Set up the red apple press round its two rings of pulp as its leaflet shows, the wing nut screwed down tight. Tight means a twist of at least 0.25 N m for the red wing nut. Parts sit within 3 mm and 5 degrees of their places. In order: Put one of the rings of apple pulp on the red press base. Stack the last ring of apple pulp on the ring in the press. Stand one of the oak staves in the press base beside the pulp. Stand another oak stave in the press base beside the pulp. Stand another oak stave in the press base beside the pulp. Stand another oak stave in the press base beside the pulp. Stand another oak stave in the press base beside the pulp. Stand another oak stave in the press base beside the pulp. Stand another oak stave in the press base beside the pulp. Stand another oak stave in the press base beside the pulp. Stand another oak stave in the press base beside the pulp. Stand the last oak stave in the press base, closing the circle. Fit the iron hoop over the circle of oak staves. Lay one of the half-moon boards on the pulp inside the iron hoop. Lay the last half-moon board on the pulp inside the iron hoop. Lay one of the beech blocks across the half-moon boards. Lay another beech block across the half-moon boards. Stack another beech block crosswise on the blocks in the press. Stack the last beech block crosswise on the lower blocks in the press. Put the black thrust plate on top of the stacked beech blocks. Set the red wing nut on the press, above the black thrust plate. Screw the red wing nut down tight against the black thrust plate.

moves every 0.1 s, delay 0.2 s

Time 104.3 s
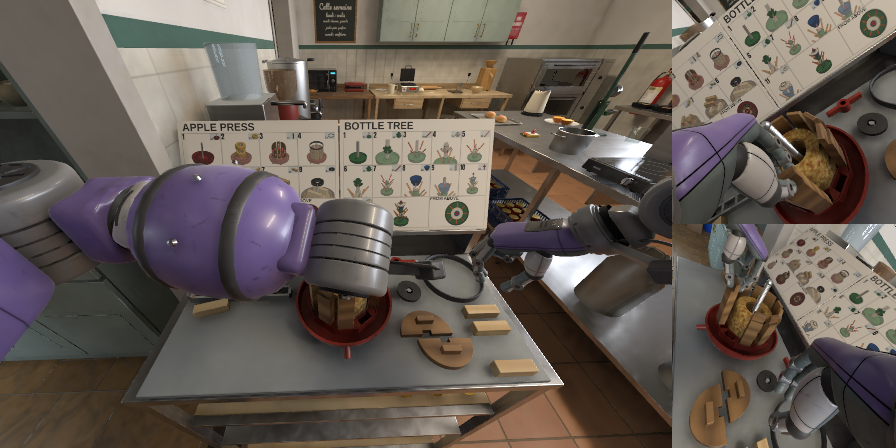C538 R568579313500600500426500568022t515528624i524565625m506565625r490540566e624526234 L503581310499600499509499400005t515463624i524443625m506444625r490458556e429530290 E488538

L500500500
hold
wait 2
L500500500501504500500
L500500500502507500500
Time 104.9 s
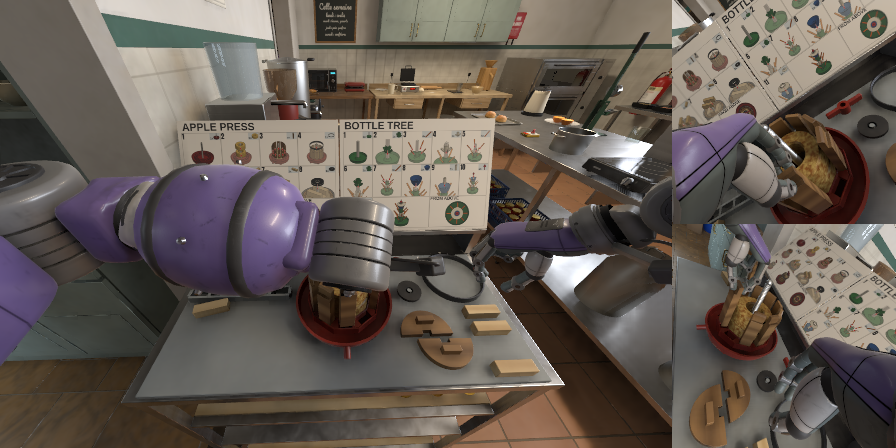C538 R568579313500600500426500568022t515528624i524565625m506565625r490540566e624526234 L503582311500600500509500400005t515463624i524443625m506444625r490458556e430531290 E488538

L499501500
L500503500
L500505500
L500505500
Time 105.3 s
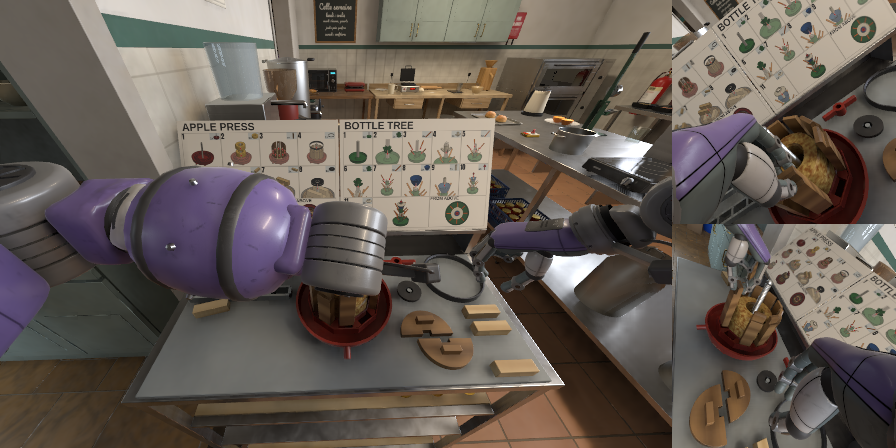C538 R568579313500600500426500568022t515528624i524565625m506565625r490540566e624526234 L503582311500600501503501400005t515463624i524443625m506444625r490458556e428531289 E488538

L500506500
L500506499
L500506499
L500505500
